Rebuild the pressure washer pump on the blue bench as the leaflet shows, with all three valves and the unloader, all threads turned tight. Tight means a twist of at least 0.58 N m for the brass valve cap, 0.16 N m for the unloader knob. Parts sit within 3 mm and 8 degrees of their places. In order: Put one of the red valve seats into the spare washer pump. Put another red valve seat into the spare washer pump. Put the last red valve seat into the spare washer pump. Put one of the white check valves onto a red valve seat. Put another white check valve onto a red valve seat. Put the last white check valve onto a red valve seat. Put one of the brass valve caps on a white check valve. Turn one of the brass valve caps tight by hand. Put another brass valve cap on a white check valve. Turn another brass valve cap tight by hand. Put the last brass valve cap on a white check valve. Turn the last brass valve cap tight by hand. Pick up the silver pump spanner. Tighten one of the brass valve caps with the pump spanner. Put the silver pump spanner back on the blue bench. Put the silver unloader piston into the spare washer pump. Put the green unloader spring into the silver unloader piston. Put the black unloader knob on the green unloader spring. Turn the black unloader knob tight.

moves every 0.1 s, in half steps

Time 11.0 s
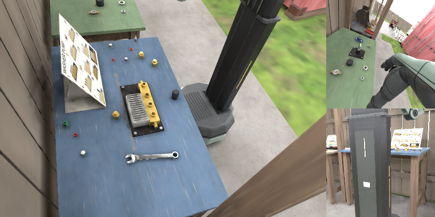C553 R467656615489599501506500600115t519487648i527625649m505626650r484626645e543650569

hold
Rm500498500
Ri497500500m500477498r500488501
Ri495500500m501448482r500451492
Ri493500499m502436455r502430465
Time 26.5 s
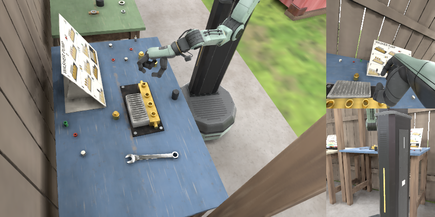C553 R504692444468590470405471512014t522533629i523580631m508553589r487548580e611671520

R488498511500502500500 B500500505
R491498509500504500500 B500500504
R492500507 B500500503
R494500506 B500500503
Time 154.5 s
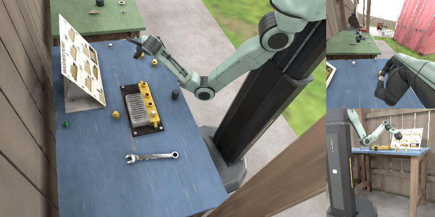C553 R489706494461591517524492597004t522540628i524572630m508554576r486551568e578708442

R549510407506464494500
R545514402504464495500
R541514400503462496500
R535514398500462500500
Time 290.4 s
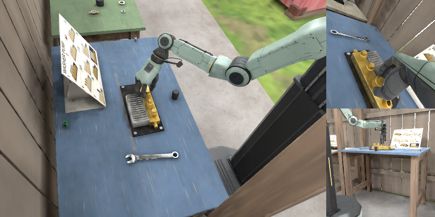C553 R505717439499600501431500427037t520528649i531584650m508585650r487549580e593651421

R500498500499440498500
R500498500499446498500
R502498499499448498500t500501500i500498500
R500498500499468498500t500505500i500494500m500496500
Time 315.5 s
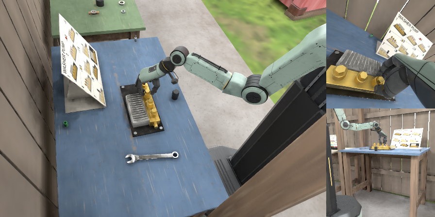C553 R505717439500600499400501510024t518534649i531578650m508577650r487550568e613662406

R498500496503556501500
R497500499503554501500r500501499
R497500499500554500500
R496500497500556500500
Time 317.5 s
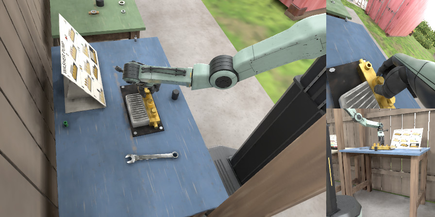C553 R505717439499600500568501574024t518534649i531578650m508577650r487551567e570639402

hold
R500500500
hold
hold
hold
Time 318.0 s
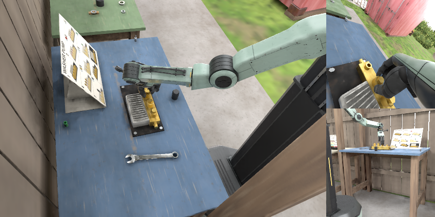C553 R505717439499600500568501573024t519534649i531578650m508577650r487551567e570639402

R500500500
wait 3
R499500503500498500500t503512497i499494498m500495498
R497500504500494500500t501504499i500498499m500498499
R497500504500492500500t500499500i500501500m500501500
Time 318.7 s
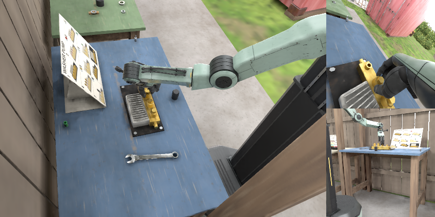C553 R505717439500600500567501574025t519534649i531578650m508577650r487551567e571639402

R499500503500488500500
R498500501500468500500i500501500m500501500
R498500501502448499500t501500500i500502500m500501500
R502500499502440499500t500498500i500503500m500502500
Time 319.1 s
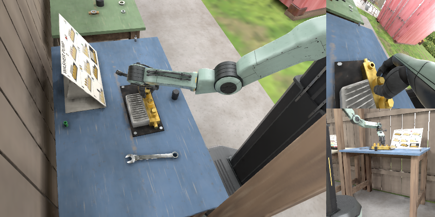C553 R504717439500600500547500588029t519532649i531580650m508579650r487551567e578646400

R502500499500432500500t500494499i500506500m500506499r500499503
R502500499499424503500i500504500r500499506
R503502501501420502500t500498499i500502500m500503500r500499507
R503502501501424502500t500501500r500499507
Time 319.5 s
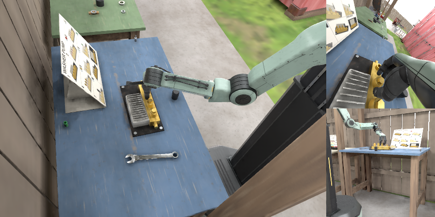C553 R505717439501600500493500600039t519526648i531585650m508585649r487550573e596657398

R500500500501428502500r500499506
R500500500501430502500r500499504
R500502500498434501500r500499503
R500500500498438501500
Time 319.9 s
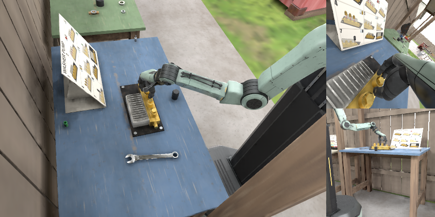C553 R505717439501600500444501583038t519528649i531585650m508584650r487549579e609662399

R500500500499440503500
R502502499499442503500
R500500500499444503500
R500500500498444501500
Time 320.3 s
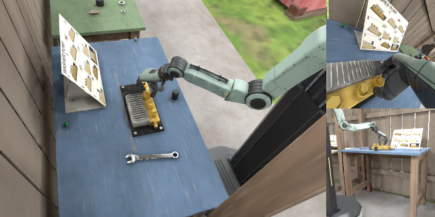C553 R505717439500600500414500550037t519528649i531585650m508584650r487548580e615664401

R501500502498444501500
R499500503498444501500
R498500501498444501500
R500500500500446500500
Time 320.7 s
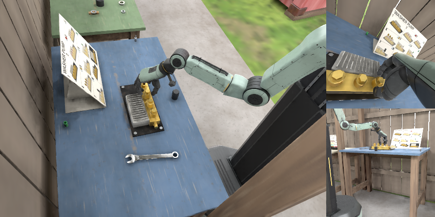C553 R505717439500600500400500509037t519528649i531585650m508584650r487548580e613663405

R500500500500446500500
R500500500497442499500
R500500500497436499500
R500500500497434499500
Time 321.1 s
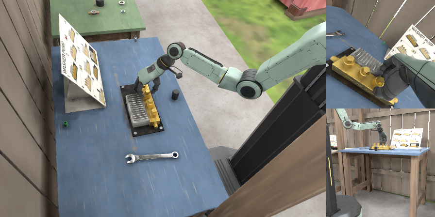C553 R505717439500600501406500465037t519528649i531585650m508584650r487548580e606659412

R500500500499430498500
R500500500499426498500
R500498500499424498500
R500498500499432498500
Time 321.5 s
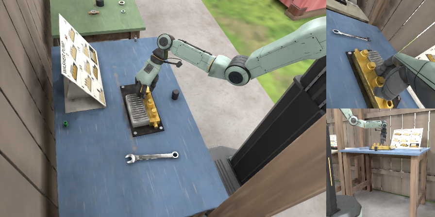C553 R505718439500600501433501426037t519528649i531585650m508584650r487548580e593650422

R500498500497440499500
R500498500499444498500
R500498500499450498500t500501500i500499500m500498500
R499498498499474498500t500505500i500496500m500495500
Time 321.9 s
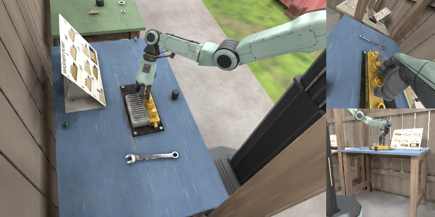C553 R505717439499600500478500403037t519528649i531584650m508584650r487548580e578638428

R500498500499496498500i500492500
R503500501502506499500t500504500i500496500m500495500
R502498499502510499500t500499500i500496500m500495500
R502500499500510500500t500501500i499499500m500499500
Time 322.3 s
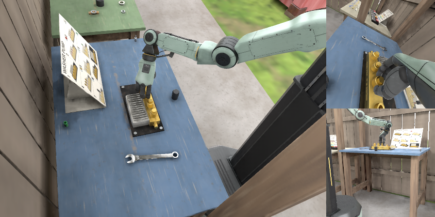C553 R505717439500600500476500403028t519531649i531579650m508578650r487548580e579638428

R500500500500512500500t501506499i499498500m500499499r500500498
R500500500500530500500t501511497i499497499m500498498r500500496
R500500500500550500500t501510498
R502500499500558500500t501507499r500500496
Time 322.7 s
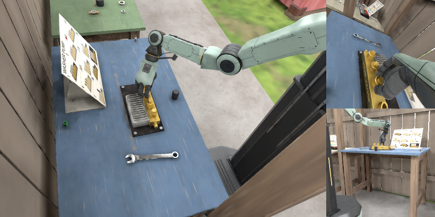C553 R505717439501600500455501411026t519533648i531579650m508578649r487548576e586645425

R501500497501564502500t502507499i499495499r500500497
R499500498501570502500t502509498m500497499r500500497
R499500498501574502500t503511497i499494498m500496499r500501497
R499500498501574502500r500501497
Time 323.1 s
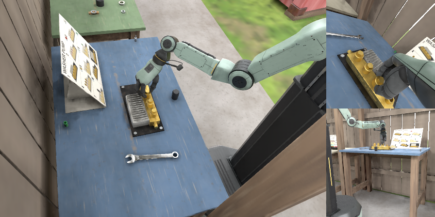C553 R505717439501600500416501445025t519533648i530578650m508577649r487549573e601656416

R499500498501568502500t502512497i499493498m500495499r500501497
R499500498501566502500r500501497
R499500498501562502500
R499500498501558502500
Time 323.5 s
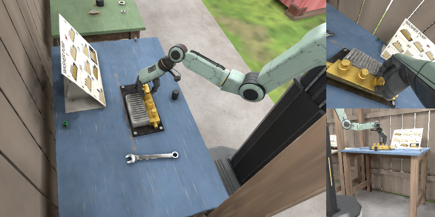C553 R505717439500600500400500492025t518533648i531578649m508577649r487550569e611662407

R499500498500556500500r500502499
R499500498502556499500
R497500499502556499500
R497500499503554501500t505513498
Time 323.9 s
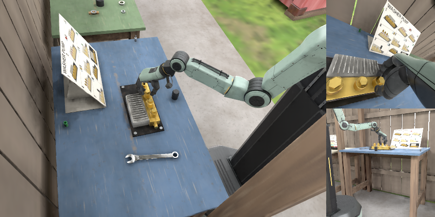C553 R505717439500600499404501529025t517533648i531577649m508577649r487552568e615664402

R500500500503554501500
R500500500502556499500
R497500499502558499500
R497500499502558499500t506510497i499495499
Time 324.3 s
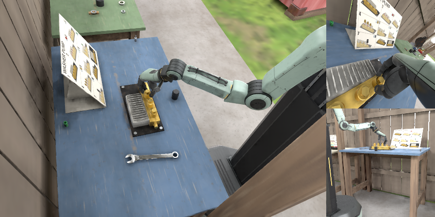C553 R505717439500600500429500570025t517533649i531577649m508577650r487552568e613663399

R497500499500560500500t506512497i499494499
R498500501499564498500t506513497
R498500501501568497500
R497500499501572497500t504512497i499495498
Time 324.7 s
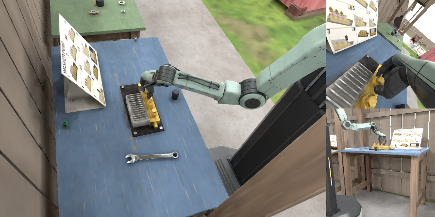C553 R505718439499600499463501593025t518533649i531577650m508577650r487552568e604660398

R497500499501574497500t505513497i499494498
R500500500501578497500t505513497
R500498500501578497500i499496499
R498498501501572497500t506513497i499495499
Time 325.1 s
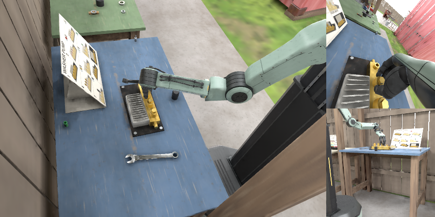C553 R505718439499600500526500597025t519533649i531576649m508578650r487552568e586652398

R500498500499564498500t504509498i499497499m500496498
R500498500499560498500t504510498m500495498
R503498501499548498500t503509498
R503498501499524498500t502508498
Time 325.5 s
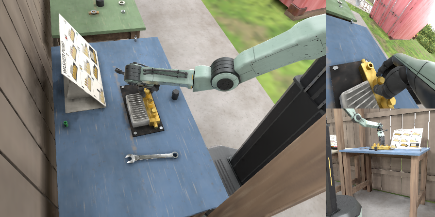C553 R504718439499600501562500578025t520533649i531577649m508579650r487552568e571640401

Rt502509498
Rt503511497i499496499
Rt503513497m499494498
R500498500t501507499i500498500m500497499
Rt500501500i500499500m501500500
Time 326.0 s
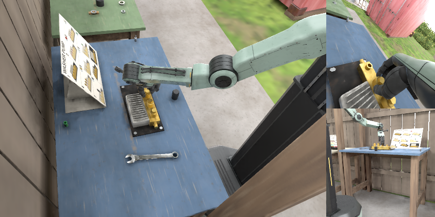C553 R505718439500600500567500575025t520533649i531577649m508578650r487552568e570638402

Rt500499500i500501500m500501500
R500500500500498500500t500499500m500501500
R500494500t500499500i500501500m500501500
R500484500i500502500m500502500
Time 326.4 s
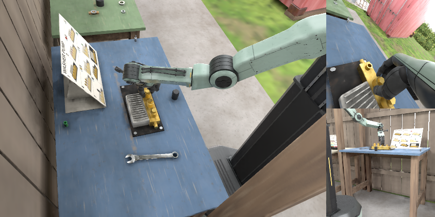C553 R505717439500600500566500575029t520531649i531578650m508579650r487552568e570639402

R500472500t500496500i500504500m500505500
R502458499500502500500t500495500i500506500m500506500r500498505
R502452499t500496500r500499506
R500458500t500499500i500503500r500499506
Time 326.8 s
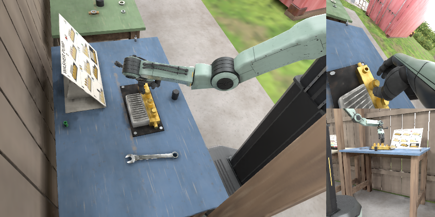C553 R505709439500600500567500575039t520526649i531584650m509585650r487551572e572641401

R500472500r500499506
R498486501i500501500r500498505
Rr500498504
R500500500
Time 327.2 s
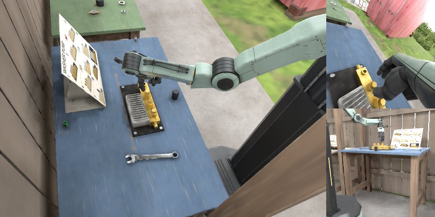C553 R505705439500600500567500575040t520526649i531585650m509586650r487548579e573641401

Rr500500501
Rt500499500i500502501
Rt500492501i498511502m499492496
Rt500478502i496520503m498474476
Rt500471500i492531499m499467453
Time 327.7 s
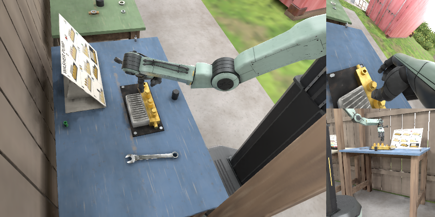C553 R505705439500600500567500575049t520517650i529597652m507574642r487549579e573641401

Rt500471498i493527497m500478453
Rt500480497i493517496m501494468
Ri496507498m501500486
Rm501500494
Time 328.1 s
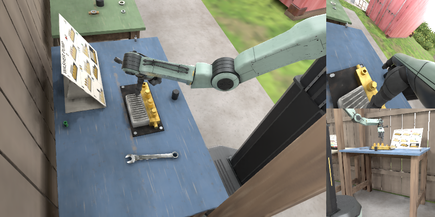C553 R505705439500600500567500575083t520487647i520625649m508552591r487549579e573641401

hold
R500500496501500502500t500505501i500498500m500500499
R500500488501498506500t500508501i500495501
R505500479503494510500t500510501i500493501
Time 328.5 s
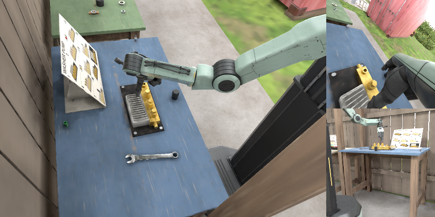C553 R505705438498600501566501575074t520492648i520618651m508552590r487549579e574642401

R507502471505490513500t500510500i500494499
R508502461507488517500t500511500i499496498
R510504451510486522500t500511500
R510504444510482526500t500509499i500495499
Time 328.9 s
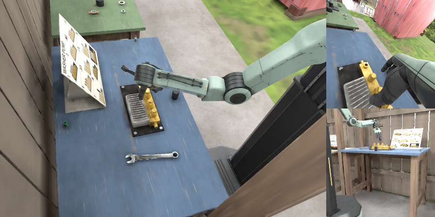C553 R506705430485599505559505581057t520505649i519610650m508552590r487549579e586651395

R511504437508480527500t500510493i500493500
R512506430507478526500t501511485i500490496
R511510421506474524500t502510483i500490490
R511514412503470519500i502490485
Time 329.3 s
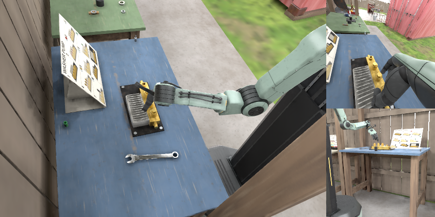C553 R508707412463593506539510591034t521521633i520596642m508552590r487549579e603660389

R510516406502470512500t501505494i502491485
R508518402503470505500t500507498i502491491
R507518400504472498500t500504499i501491497
R505520401502472492500t500504499i500497499
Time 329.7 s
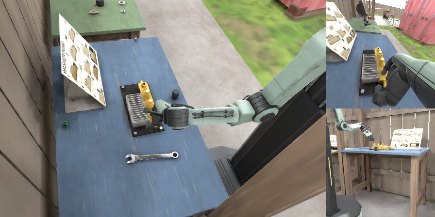C553 R509710393460592500520508598023t522527629i522585631m508552590r487549579e612663384

R504520404504472482500t501505500i501497500
R504520411504476475500t500497500i501496499m500500499
R501520422505480472500t500499499i501493498m500500497r500500498
R499520432507482471500t500500499i500499500m500501500r500500501
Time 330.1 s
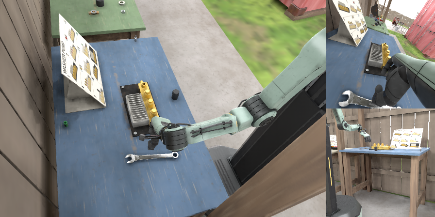C553 R511715373476597499503502600020t522527629i523580630m508552589r487549579e607660377

R499518439509482470500t500504500m500500501r500500501
R500520445508484473500t501500500i499502501
R499522453508486477500t500502499i500497499m500500499r500500499
R500526466506490483500t500502500i500501500m499500500r500499500
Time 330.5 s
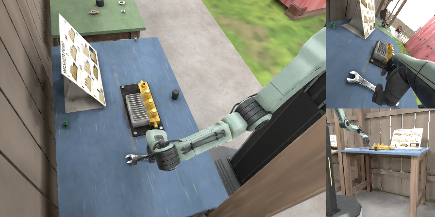C553 R511720360497600505490495599017t522530628i523579630m508553589r487549579e597654369

R500528484i500498499m500500499r500500499
R501524497499498498500i500502501m500500501r500500501
R501512502
hold
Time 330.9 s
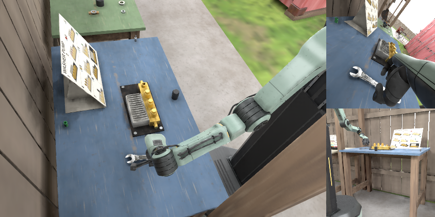C553 R512724359499600505488495599016t522532629i523581631m508552590r487548580e594652367

hold
hold
R498506501
R498512505500498500500
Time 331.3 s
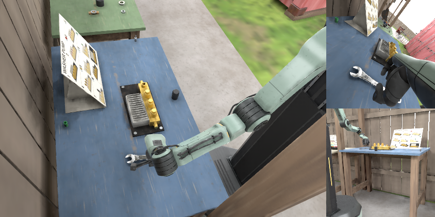C553 R511725359499600505488495599016t522532628i523581631m508552590r487548580e594652367

R498518508500494500500
R499526510502494499500
R499534507502496499500
R498538505
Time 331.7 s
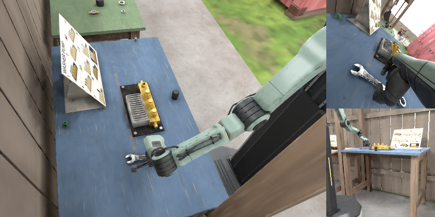C553 R511732361500600506484494599016t522532628i523581631m508552590r487548580e593652367

R497536504498498501500
R499528503
R501520502500500500500
R501514502t500501500i500498500
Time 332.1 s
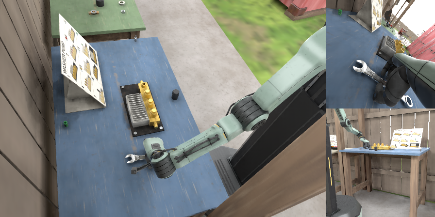C553 R511737362500600506484494599016t522532628i523581631m508552590r487548580e592651366

Rt500505500i500494500
R500502500500498500500t500508501i501491500
Rt500511501
Rt500503501i501495500
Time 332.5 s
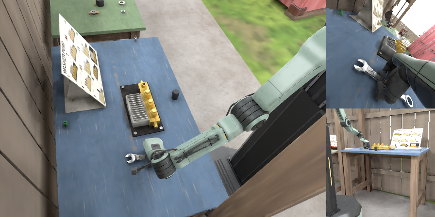C553 R511737362499600506483494598005t522539629i524574631m508552590r487548580e591651366

Rt500495499i500499499
Rt501496498i501496497m500500498r500500498
R500502500500498500500t500499499m500500496r500500496
Ri500496499
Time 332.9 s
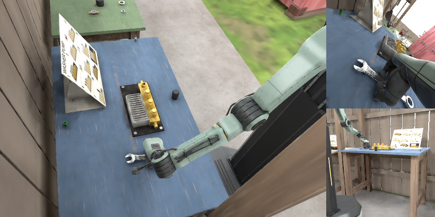C553 R511738362499600505482494598007t522536628i525571629m508553587r487548577e592651366

R502500499t500502500m500500496r500500496
Ri500497500m500500496r500500497
Rt500503499i500496499r500501497
Rm500500498
Rr500501498
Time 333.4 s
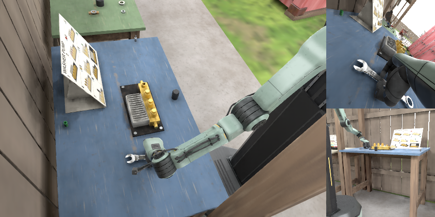C553 R511738362499600506482494598006t522537628i524571630m508553582r487549573e592651367

R500492500m500500499
R501480502
R500466504501496502500t500503499i501495499
R500452512502490504500
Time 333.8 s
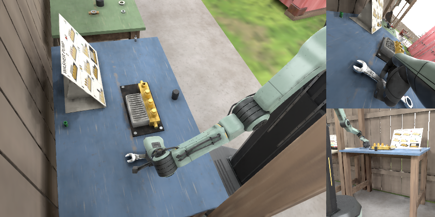C553 R511734362499600506481494598005t522537628i524570631m508553581r487550572e595653368

R503450521502480508500t500505498i501494497m500501498r500501498
R503458530501474511500
R502464538502470512500t500506497i501494496m500500497r500501497
R502466540501466513500m500500497
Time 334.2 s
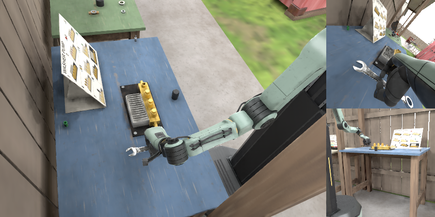C553 R511724368491599506464491593006t522537629i524570631m508553579r487551570e608661376

R503472539501466513500
R503472542502466512500
R503474542503466510500
R503476542504464507500m500501499r500501499
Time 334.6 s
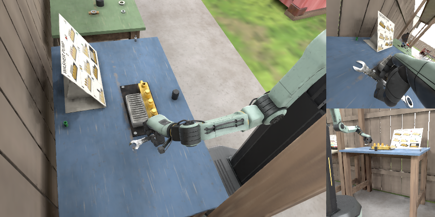C553 R511718377482598503441487580006t522537629i524570631m508553577r487551568e623666385

R500478541505464504500
R500478541505466504500
R500480541506466503500
R502480540508466502500
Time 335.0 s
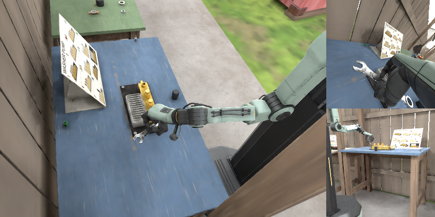C553 R511713386479598501422483561006t522537629i524570631m508554576r487552568e633667390

R502482540508466502500
R502484540507464501500
R500486541507464501500
R500486541507466501500
